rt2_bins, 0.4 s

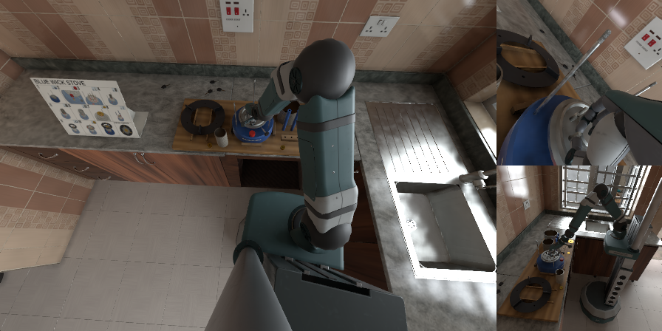R 536 287 135, 5 3 -100, 87 49 6, 3, tips 17 32 107, 19 56 108, 6 44 68. Base. Head 12 67. Camera -3 185 831, 38 8 -92, 20 -98 0

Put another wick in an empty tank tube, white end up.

0 128 128 128 128 128 128 229 129 128 127 128 133 127 128 128 131 128 128 128 128 128
